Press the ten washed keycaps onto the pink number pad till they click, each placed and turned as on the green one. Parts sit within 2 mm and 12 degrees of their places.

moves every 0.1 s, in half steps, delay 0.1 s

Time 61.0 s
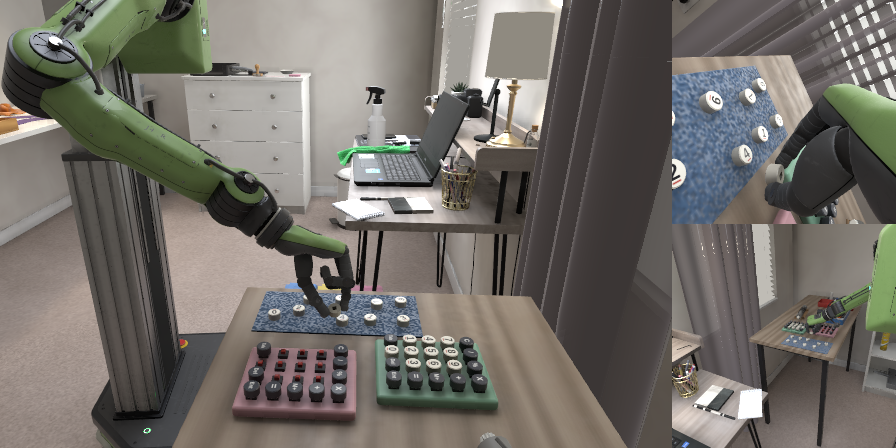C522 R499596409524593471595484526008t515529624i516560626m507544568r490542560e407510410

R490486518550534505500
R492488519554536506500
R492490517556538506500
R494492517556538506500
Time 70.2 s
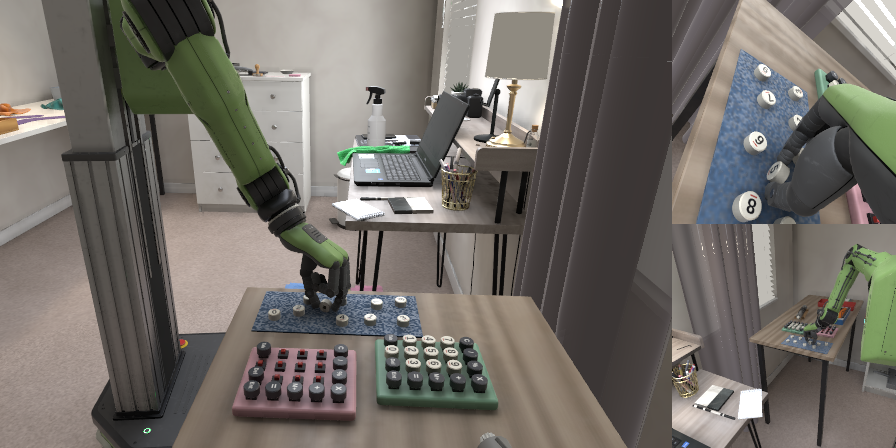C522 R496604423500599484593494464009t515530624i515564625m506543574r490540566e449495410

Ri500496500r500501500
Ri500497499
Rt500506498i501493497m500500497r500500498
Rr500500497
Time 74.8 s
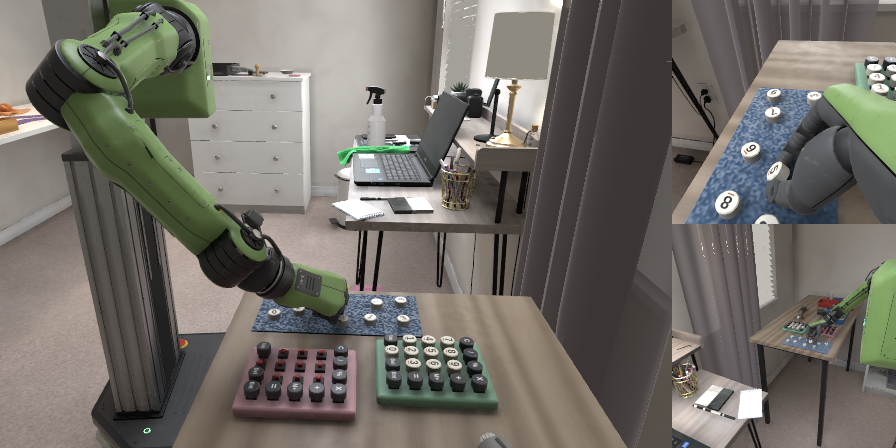C522 R497604419507581558599500487007t515531624i515562625m506545565r490542557e419516405

hold
Rt501506499i501495499
Rt500502500i500498500
Rt500499500i500501500
Rt500498500i500502500
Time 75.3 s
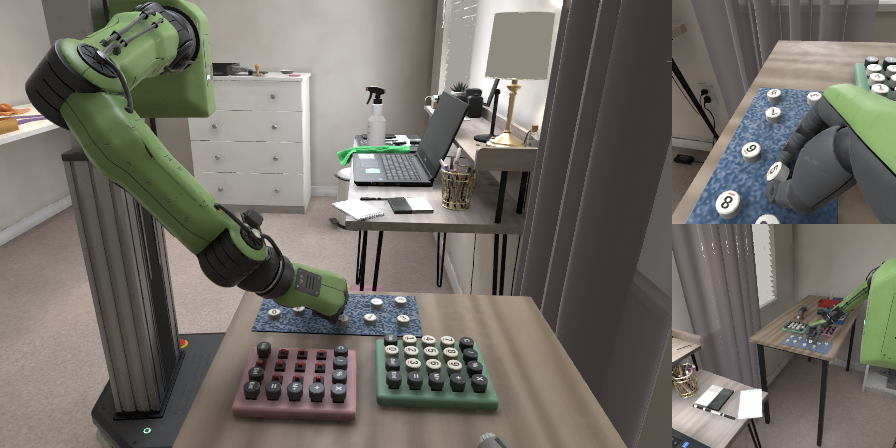C522 R496604419507581558599500487008t515531624i515563626m506544565r490542557e419516405

Rt500497500i500503500
Rt500496500i500504500
Rt500494500i500506500m500500502r500499504
R500500500m500501504r500499505
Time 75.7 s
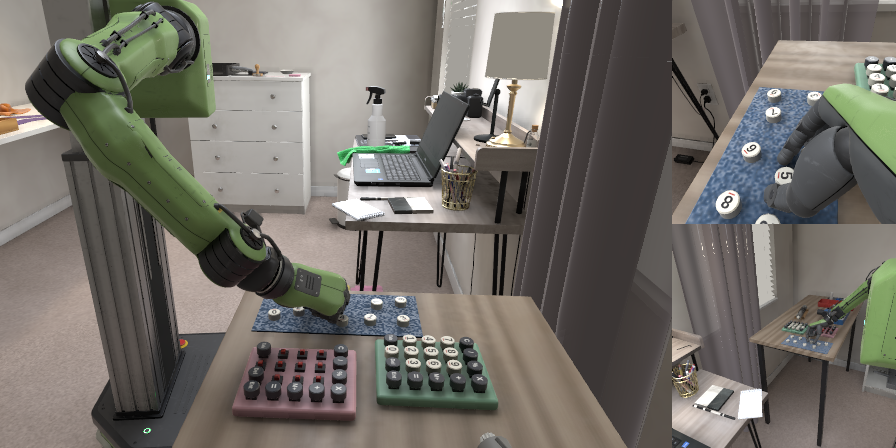C522 R496604419507581558599500487014t515527624i515566626m506544565r490542557e419516405

Rm500499506r500499506
Rm500500506r500499505
Rm500500502
Rm500500502
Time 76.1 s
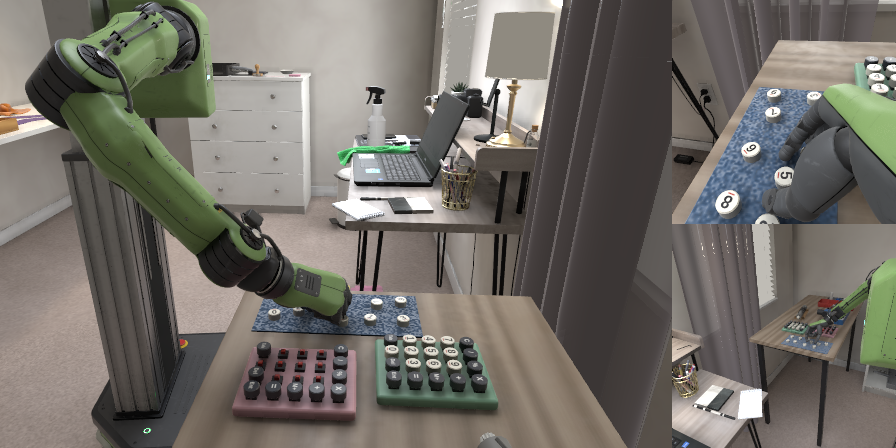C522 R496604419507581558599500487019t515523624i516570626m506544571r490540565e419516405

Rm500500502r500500501
hold
Rm500500502
hold
R500490500e500492500
R500476500e500476500
R500462502e500462500
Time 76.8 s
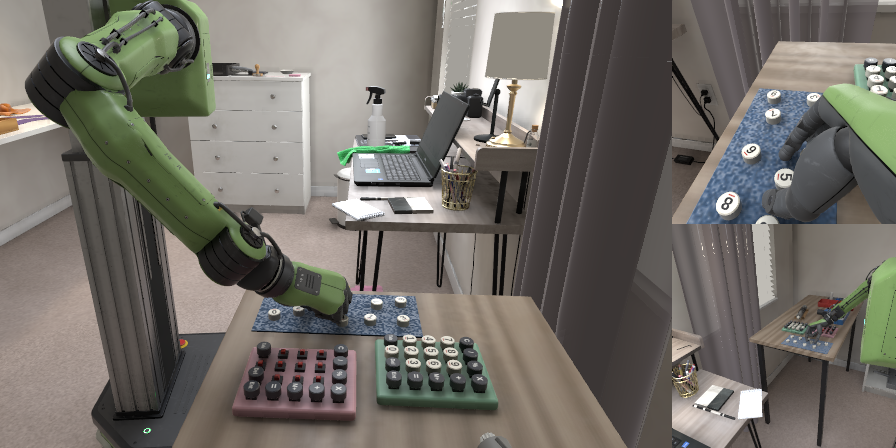C522 R497603419507581558599500487019t515523624i516570626m506544574r490540566e419515405

R498460502e500460500
R498468502e500468500
hold
R500498500
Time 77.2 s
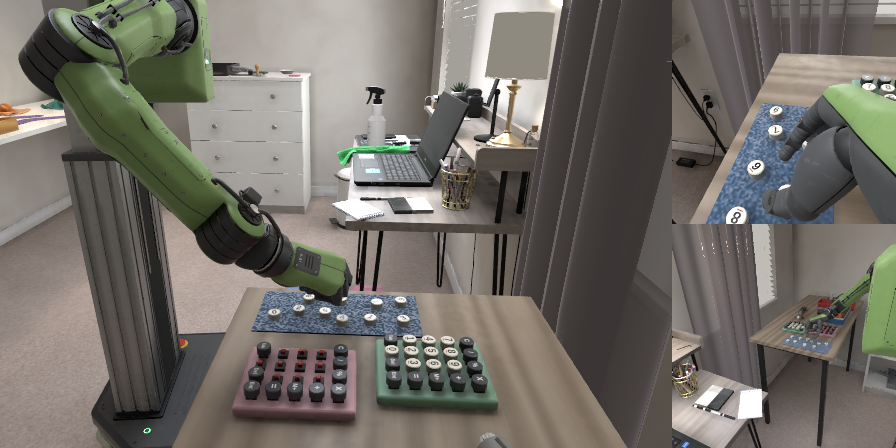C522 R496596419507581558599500487019t515523624i516570626m506544574r490540566e419507405

hold
R502498500
hold
R502500500498500500500t500501500i499499500
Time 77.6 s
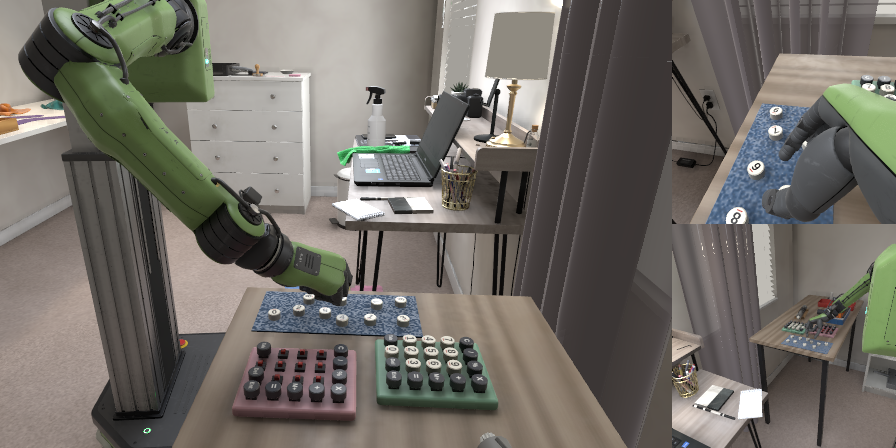C522 R496596419507581558599500487019t515523624i516570626m506544574r490540566e419507405

R509506504485500503500t500506499i500495499m500500499r500500499
R519514508471502504500t500501500i500499500m500499500r499500500
R526518512456504505500r500500501
R524514511447506507500m500500501r500500501
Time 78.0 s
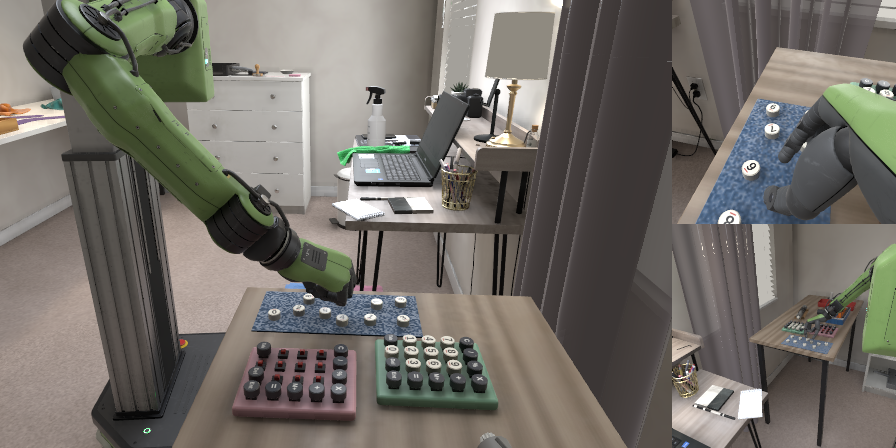C522 R500599420506591541599500486016t515525624i515569625m506543574r490540566e423503404

R516508512441506508500
R504500509440508505500
R491492504442508504500
R480486500446506503500
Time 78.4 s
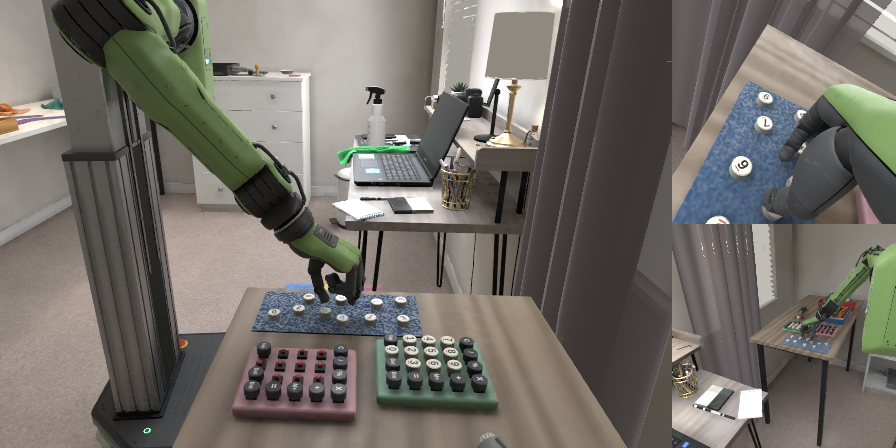C522 R501600420503600505598498482017t515524624i515569626m506543574r490540566e431496405

R476482499454504502500
R476482497465504503500
R484488497479502502500
hold
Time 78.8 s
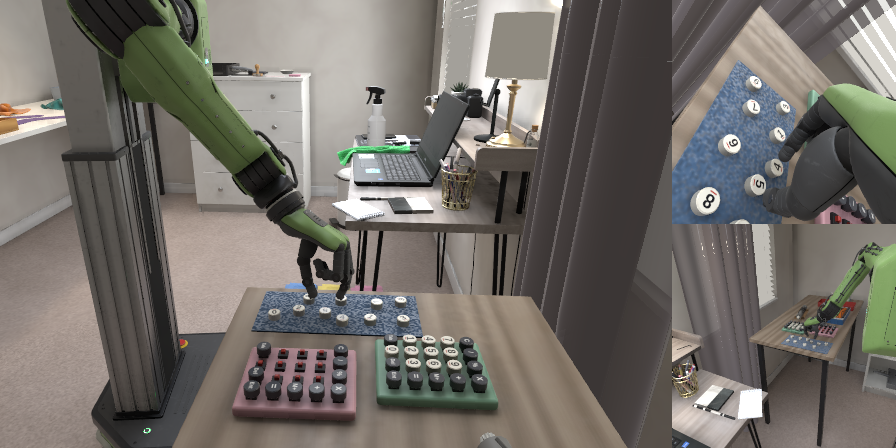C522 R496596419501597474598494480017t515524624i515569626m506543574r490540566e436494406

hold
hold
R500502500
R500508500e510502502
R500518500e508512502
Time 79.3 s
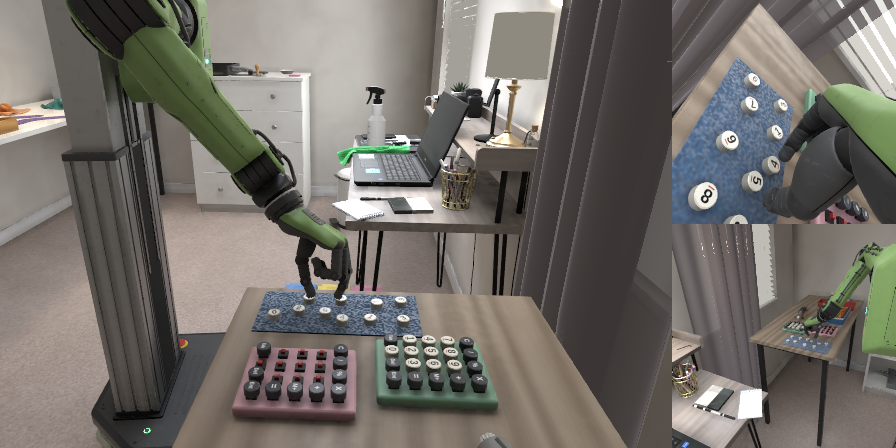C522 R496596419501596473598493480017t515524624i515569626m506543574r490540566e435494406

R500520500e504518501
R500512500e502512500
R500502502500500500500
hold
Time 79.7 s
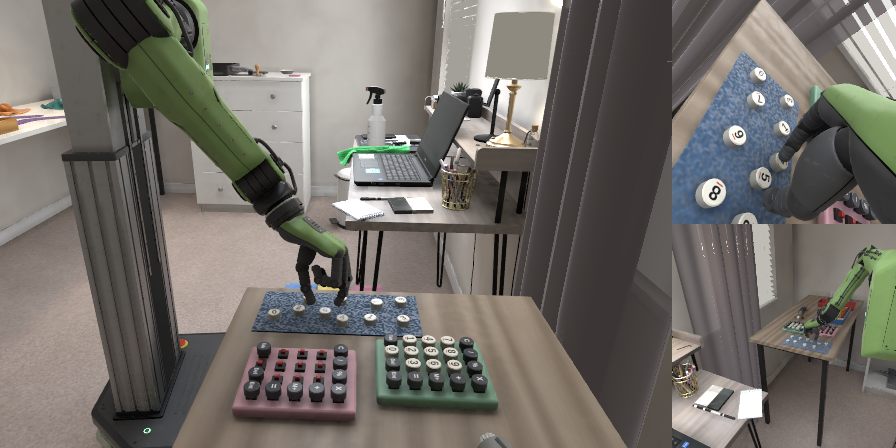C522 R496600419501596473598494480017t515524624i515569626m506543574r490540566e436497406

hold
hold
R508500510504492501500
R517500524508482502500
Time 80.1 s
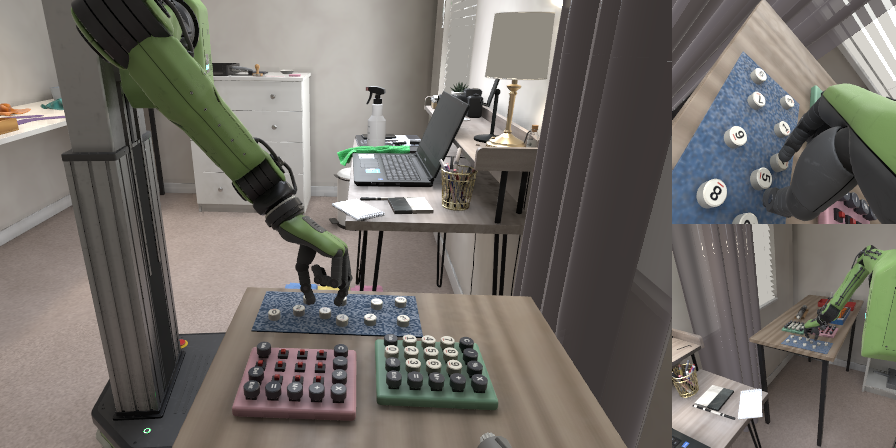C522 R497600420501597474598494482017t515524624i515569626m506543574r490540566e436496406

R522498531511474504500
R523498534513472505500
R522496531513474507500
R519496527511478506500
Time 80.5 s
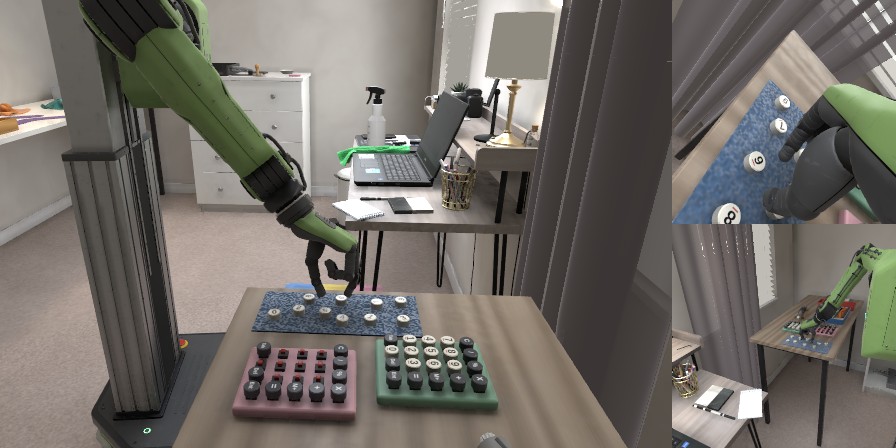C522 R501599426502598482600498499017t515524624i515569626m506543574r490540566e438495406

R511498515507486504500
hold
R500500500
hold
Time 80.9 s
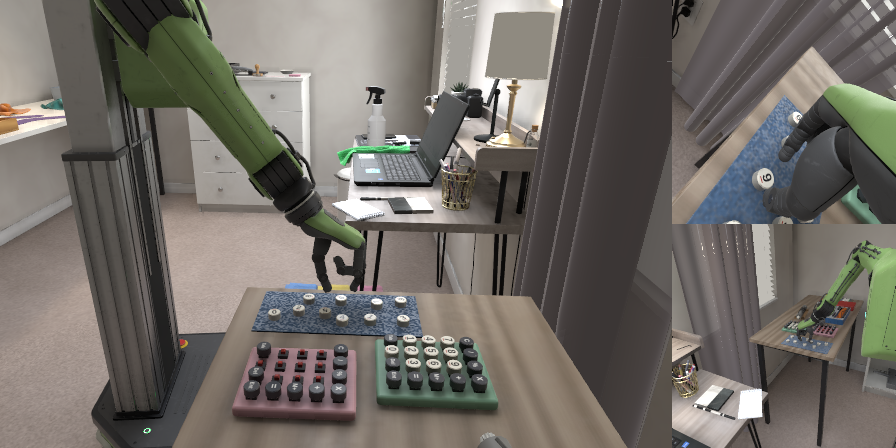C522 R503599429501599487600500507017t515524624i515569626m506543574r490540566e442492408

hold
R502510502e498512500
R500524502e498526500
R500530500e500532500
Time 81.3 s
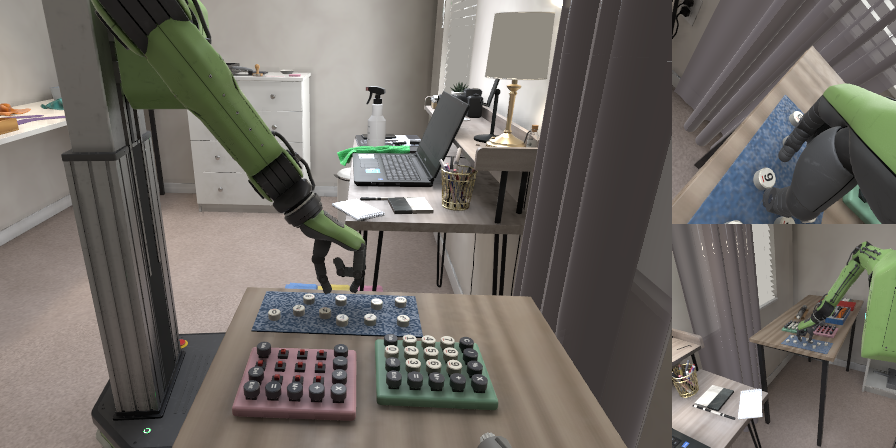C522 R503600429501599486600500507017t515524624i515569626m506543574r490540566e442493408

R502526500e500526500
hold
hold
hold
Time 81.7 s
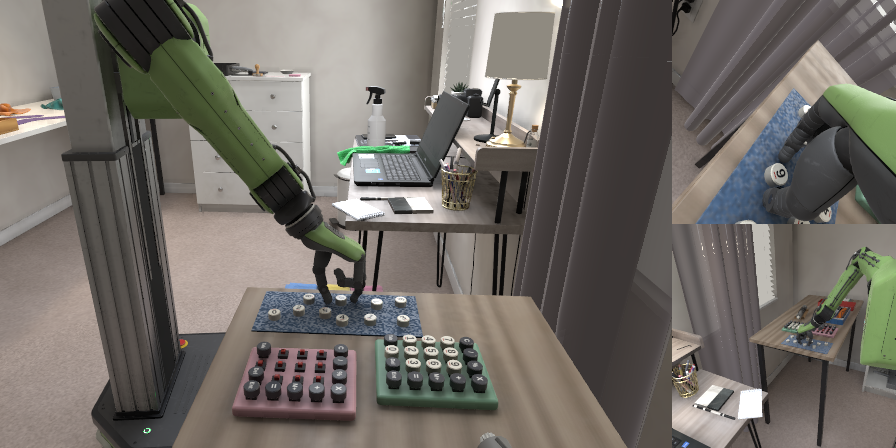C522 R503605429501599486600500507017t515524624i515569626m506543574r490540566e442498408

R498500500
hold
Rt500506500i499495500
Ri500495500
Rt500505500i500494500
Rt500504500i500494500
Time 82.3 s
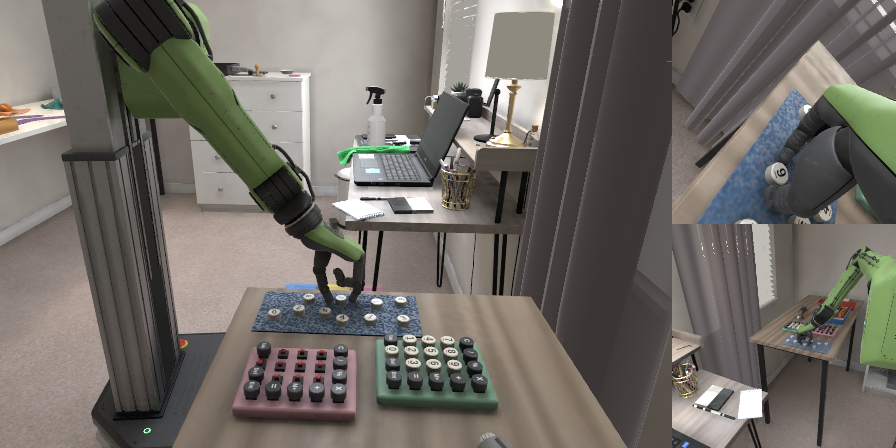C522 R503605429501599486600500507011t515529624i515566626m507543574r490540566e442498408

Rt500504500i500494500
Rt500502500i500497499
Rt501504499i501493498m500500499r500500499
Rt501508497i502490496m500500497r500500497
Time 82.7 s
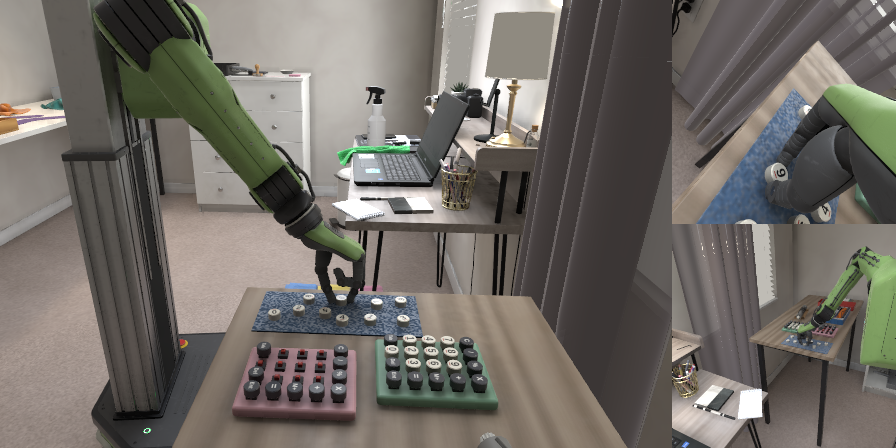C522 R503604429501599486600500507008t515531625i515563626m507543574r490540566e442498408

R500498500498500500500t501512496i502488496
R500494502492500498500m500500497r500500497
R500488502487498495500m500500497r500500497
R502482502483494492500m500500497r500500497
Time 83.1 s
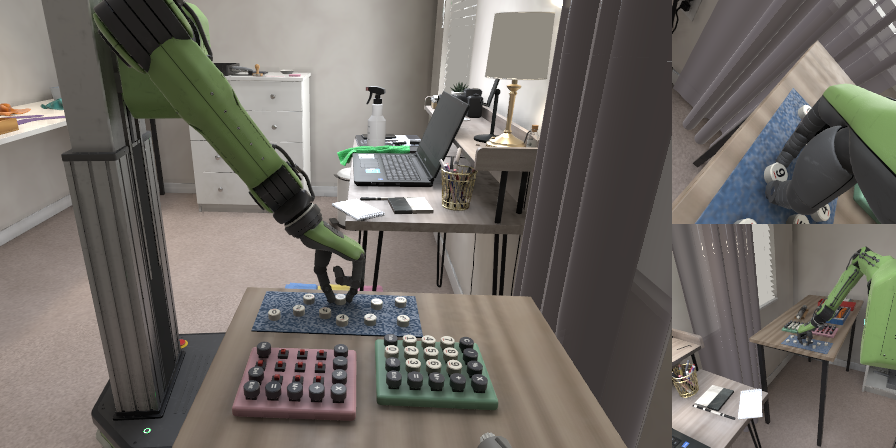C522 R503604429502598483600499507006t515531624i516561625m507544571r490540563e441498407

R509480498486490491500m500500497r500500497
R526484485491482492500
R539490470499476496500m500500497r500501497
R545496452507470497500
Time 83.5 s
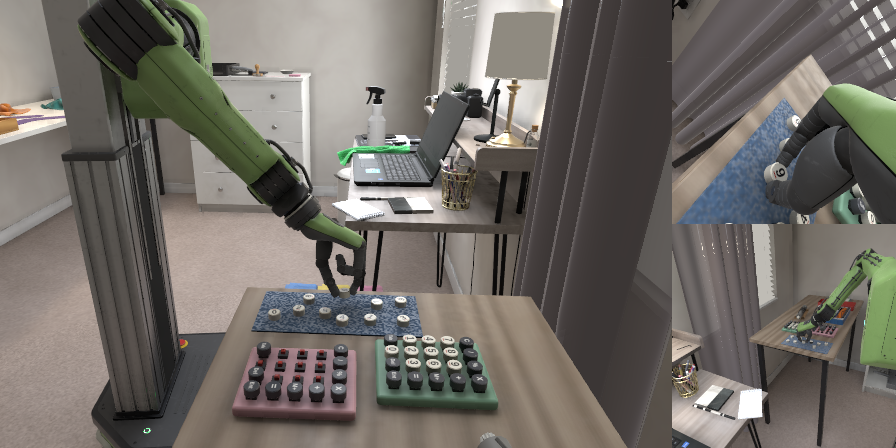C522 R506600427509596475599495515006t515531624i516561625m507544568r490540560e437500406

R540494437510466500500t502512497m500500497r500501498
R527490424512466503500
R512484417511468504500m500501497r500501499
R493480410509470506500
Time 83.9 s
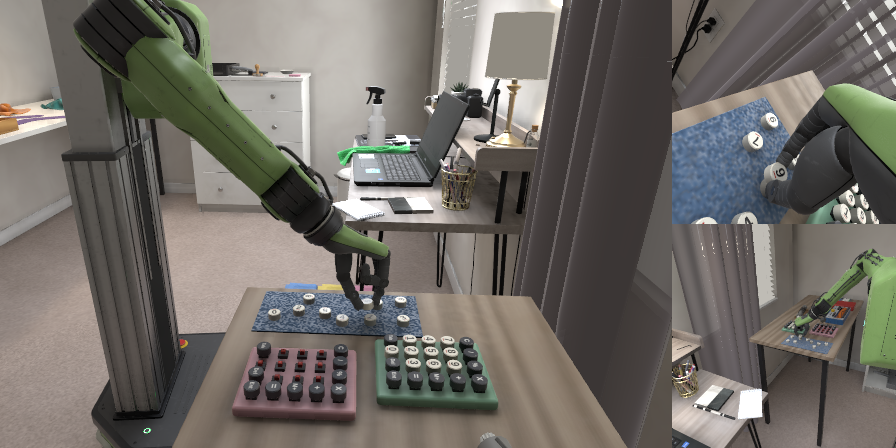C522 R514599412514598485591493540006t515531624i516561625m507544565r490542557e436500406

R477476407507470508500
R461474404503474507500r500501499
R449474405501478506500
R444476410499482506500
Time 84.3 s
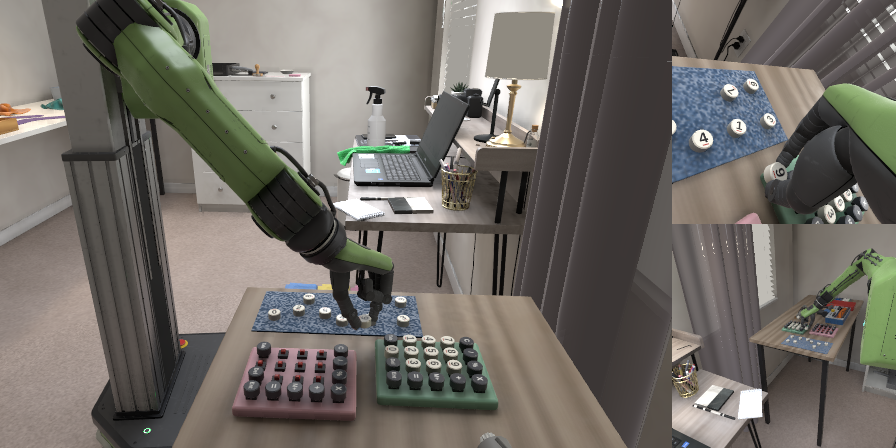C522 R508594392512599492581495558007t516531624i516561625m507545563r490543556e436501406

R444478420497486505500
R448482436495488505500
R457486452495492503500
R477492475498496502500
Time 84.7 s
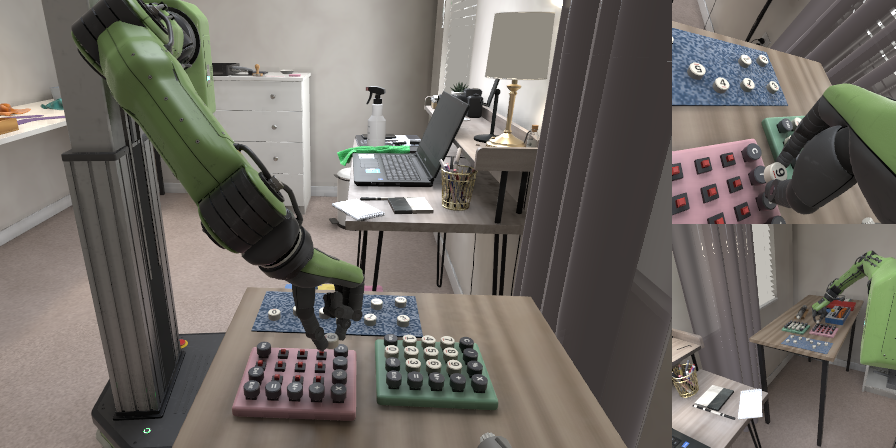C522 R498589377510599491575499566007t516531624i516561625m507545563r490543556e435502406

hold
hold
hold
R500500500
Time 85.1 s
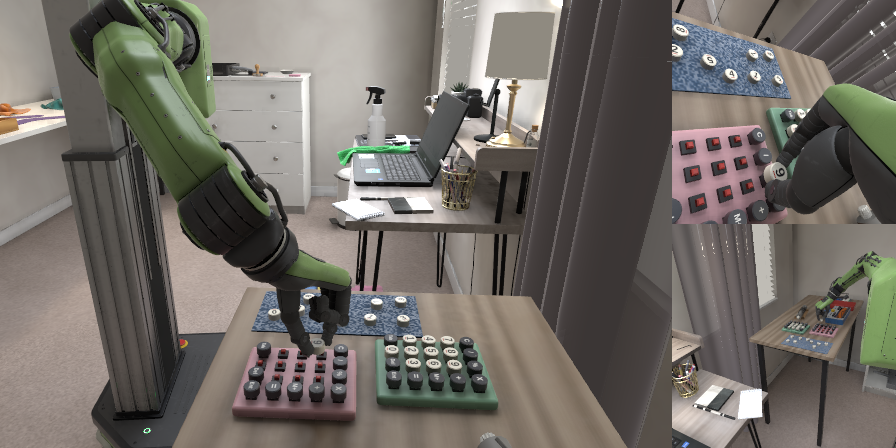C522 R495588374510599490574500567007t516531624i516561625m507545563r490543556e435503406

R500502500
R500512500e500510500
R500526500e500526500
R500532500e500534500
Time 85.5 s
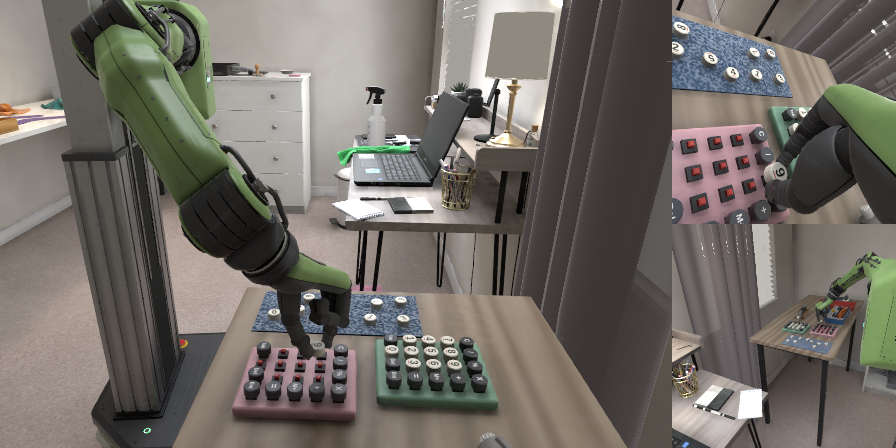C522 R495591374509599490574500567007t516531624i516561625m507545563r490543556e435505406

R500526500e500528500
R500512500e500514500
hold
hold
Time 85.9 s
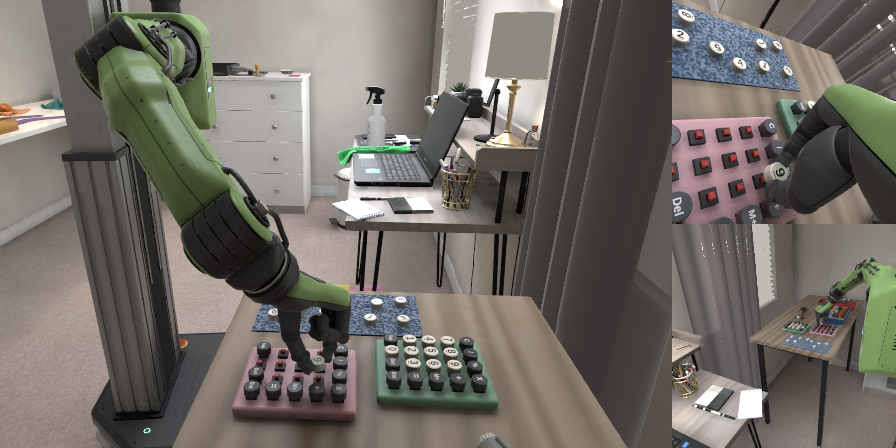C522 R495595374509599490574500567007t516531624i516561625m507545563r490543556e435509406

hold
hold
R502500500
R504498501
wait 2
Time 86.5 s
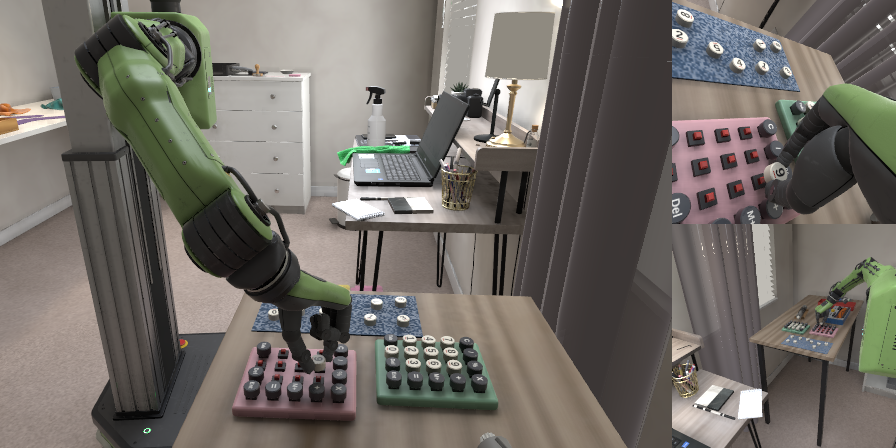C522 R495595374509599490574500567007t516531624i516561625m507545563r490543556e435509406

hold
R500504500
R500514500e500516500
R500526500e500526500
R500528500e500526500
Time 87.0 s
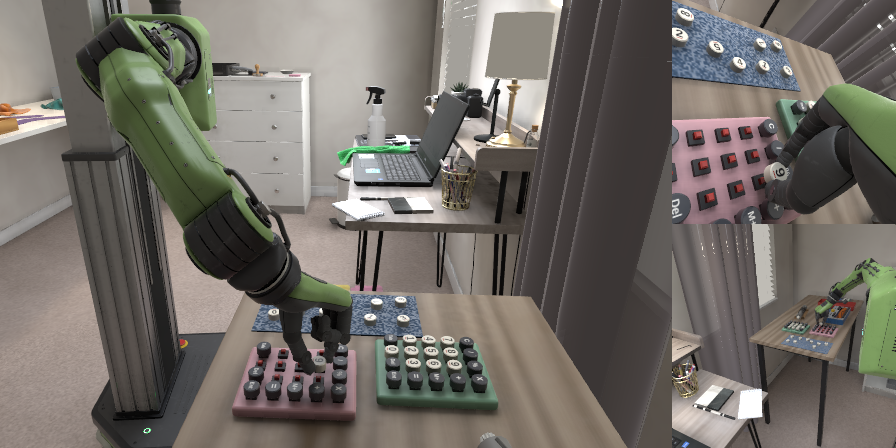C522 R495596374509599490574500567007t516531624i516561625m507545563r490543556e435510406

R500518500e500516500
R500504500
hold
hold
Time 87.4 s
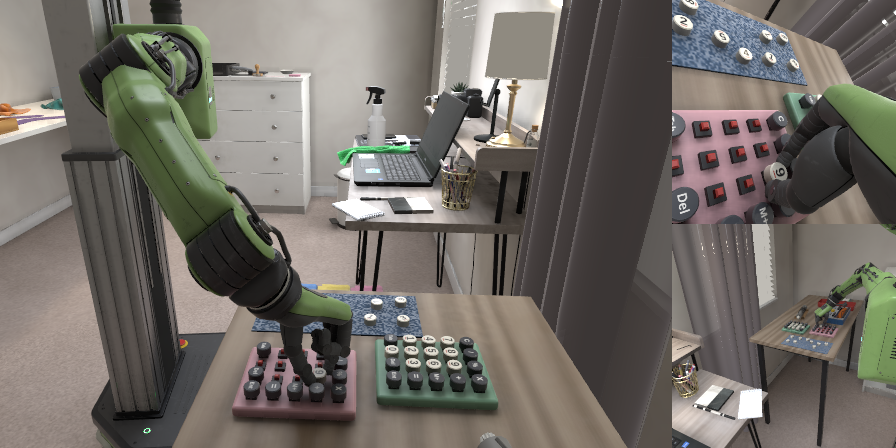C522 R495600374509599490574500567007t516532624i516561625m507545563r490543556e435514406

hold
Rt500508498i501494499
Rt500502500i500498500
Rt500499500i500501500
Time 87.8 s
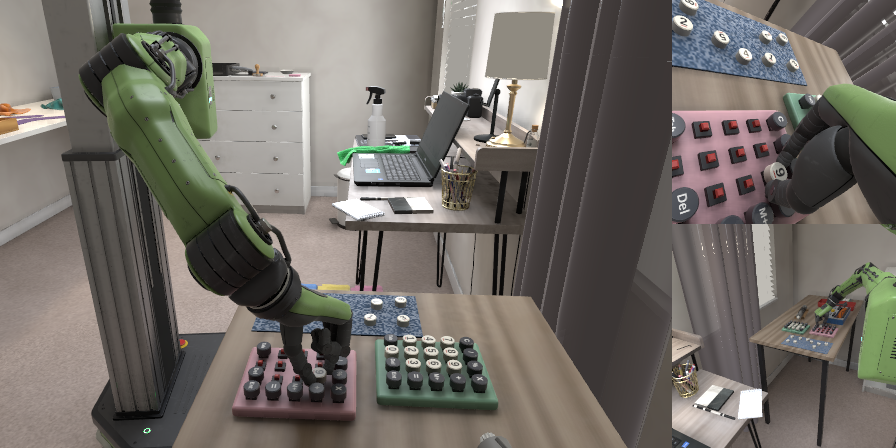C522 R495600374509599490574500567007t515531624i515562626m507545563r490543556e435514406

Rt500497500i500502499
Rt500497500i500503500
Rt500497500i500503500
hold
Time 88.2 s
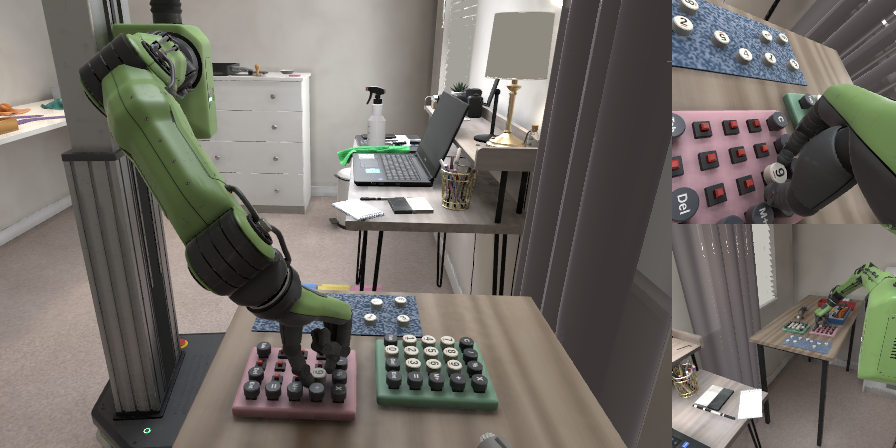C522 R495600374509599490574500567013t515528625i515566625m507545563r490543556e435514406

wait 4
Rt501498500
hold
hold
Rt500498500
R500498500
R500490500e500488500
R500478500e500478500
R500474502e500474500
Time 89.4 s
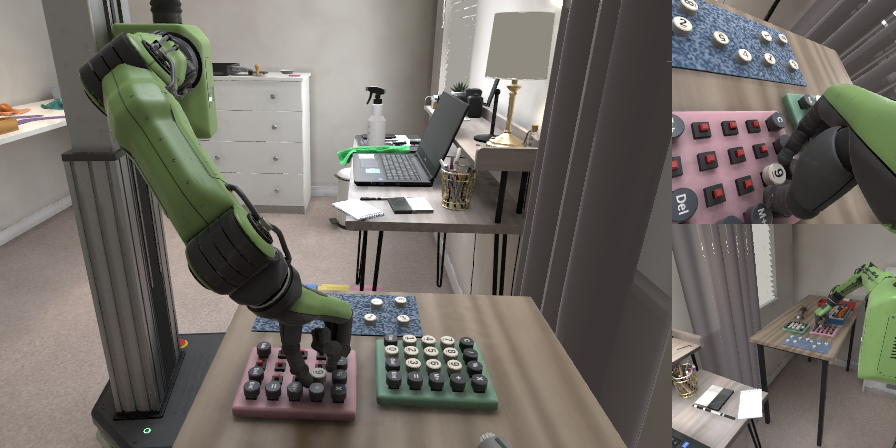C522 R495599374509599490574500567014t516526624i515566625m507545563r490543556e435513406

Ri500501500m500499505r500498504e500484500
Rt500501500m500499506r500499505
Rm499500507r500499505
Rr500499506
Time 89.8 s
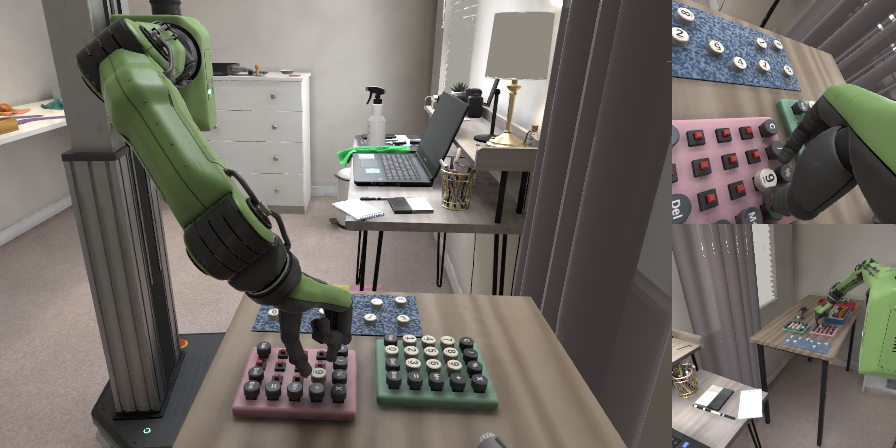C522 R495596374509599490574500567015t516526624i515567625m507544568r490542560e435510406

R500498500m500501503
Rt499499500i499501500m500500502r500499504
R504496517502492500500m500500502
R510494537506484501500i500501500m500500502
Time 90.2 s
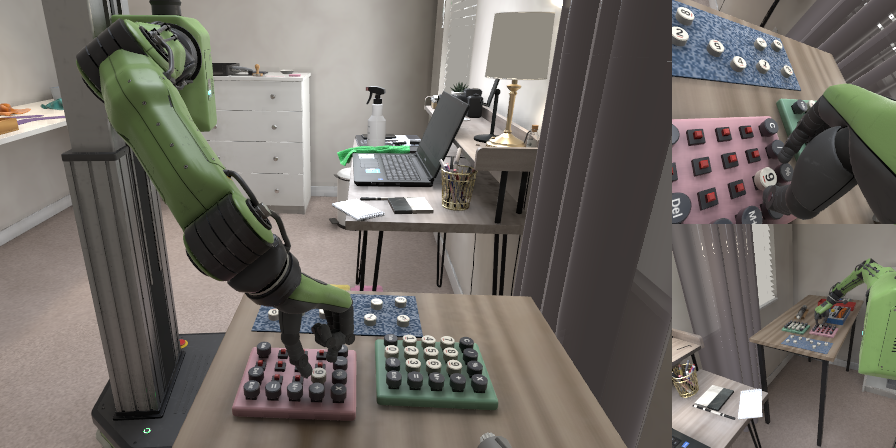C522 R495596374509599490574500568015t515526624i515568625m506544571r490540565e436510406

R516494557507476504500t500499500m500500502
R519494574507472504500
R521498582507470504500
R520502588507468504500
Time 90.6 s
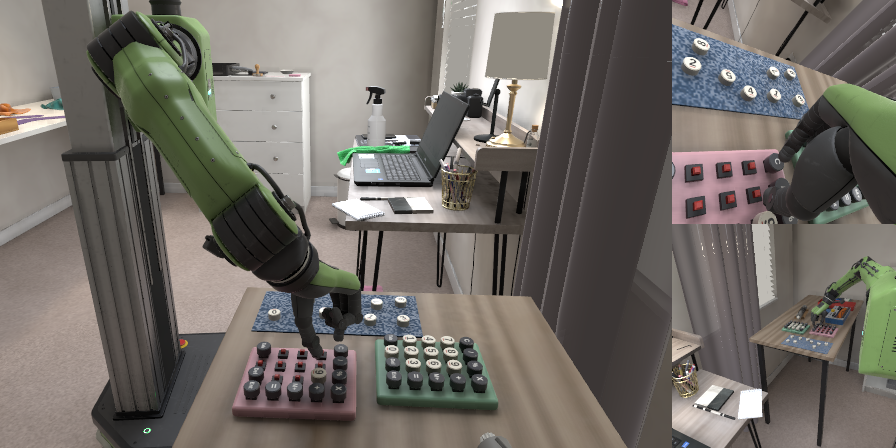C522 R499595388508600497560497580016t515525624i515569625m506544573r490540566e441506407

R517510590506470501500
R514516587502474500500
R510518576500478498500
R505518564498482498500
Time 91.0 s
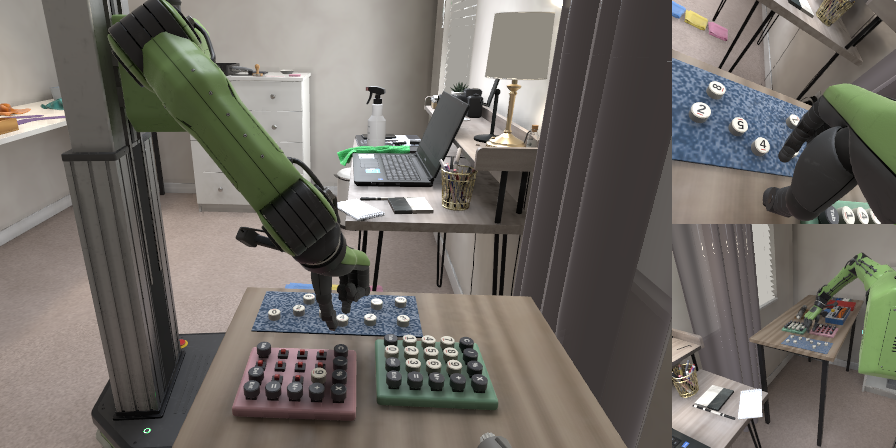C522 R502597404507600501544496590017t515525624i515569625m506544574r490540566e445503409

R502512539
hold
R500500500500500500500
hold
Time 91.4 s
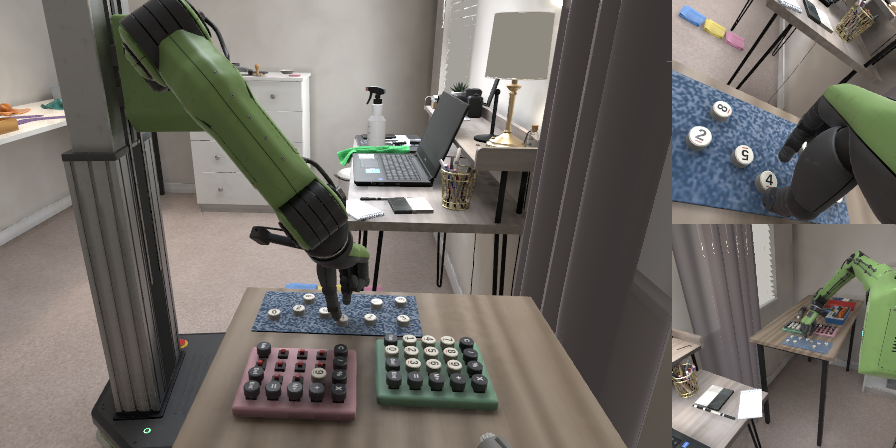C522 R503600413508600501537496593017t515525624i515569625m506544574r490540566e447502410

R500500500
R500508502497502497500
R500520500493502496500
R500524500491502494500
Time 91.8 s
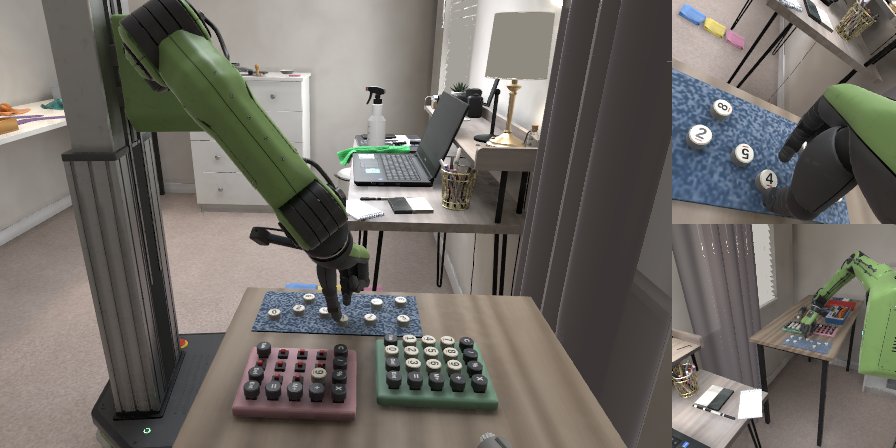C522 R503600413509600500537497593017t515525624i515569625m506544574r490540566e447502410

R500520502491502494500t500502500i500498500
R500512502495502495500t500505500i500495500
R500506500
Rt500504500i500495500
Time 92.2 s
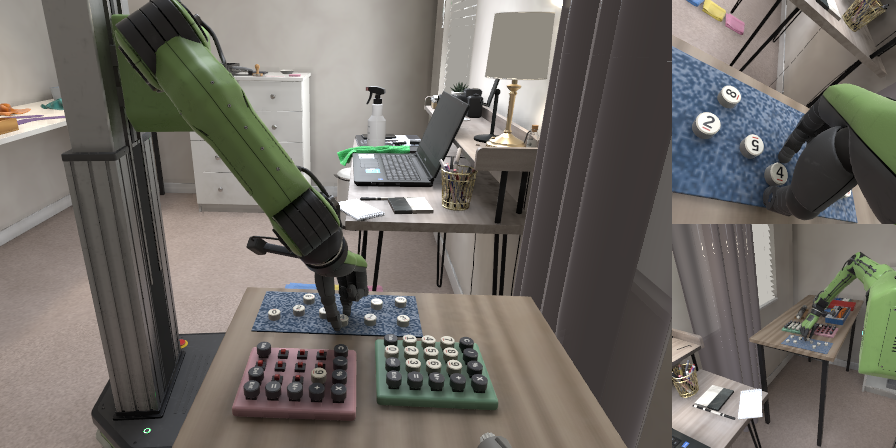C522 R503605413513599494538501592012t515528624i515566626m506544574r490540566e446503409

R500502500500500498500t500504500i500495500
Ri500495500
Rt500499500i500498500
R500502500t501504499i501494498r500500499
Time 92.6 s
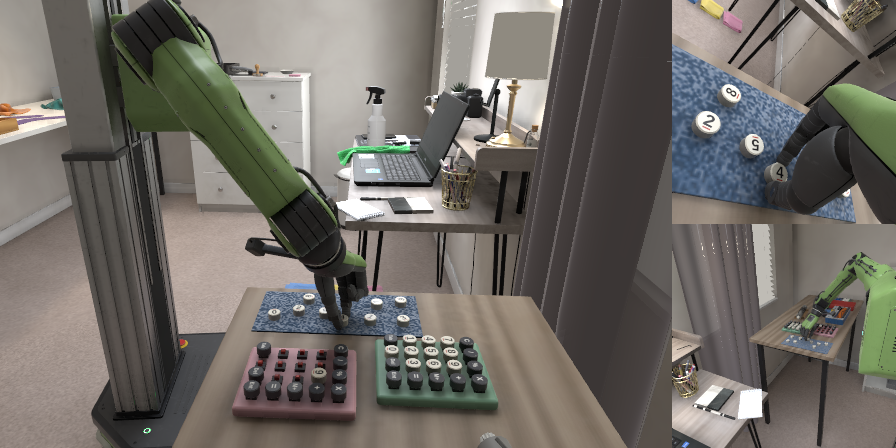C522 R503604413514599494538500592008t515531624i515563626m506544574r490540566e445503409

R500496500t501509497i502490496m500499497r500500497e502494500
R500484500t501512496i502489496m500500497e502482500
R500466500m500500497r500500497e502468500
R498454502m500500497r500500497e502458500
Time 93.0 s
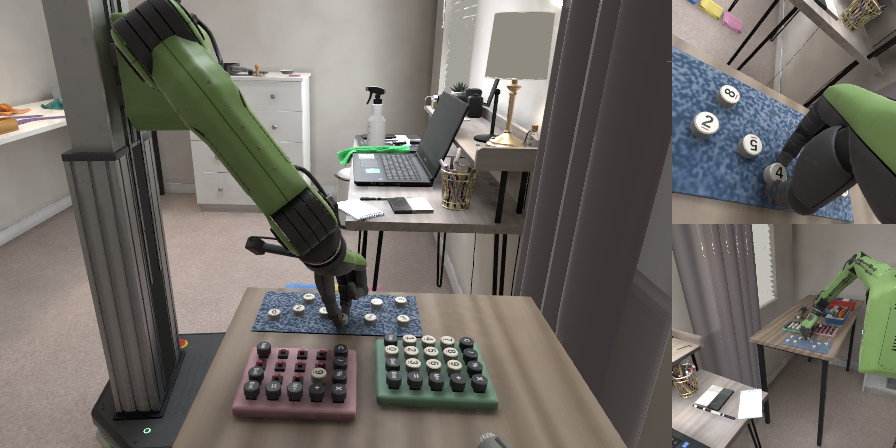C522 R503602413514599494538500592006t515531624i516561625m506544571r490540563e445500409

R498444502t501511497i501490497m500500497e502452500
R498444502m500500497r500500497e502454500
R498450500e502454500
R498452502m500500497r500501497e500456500
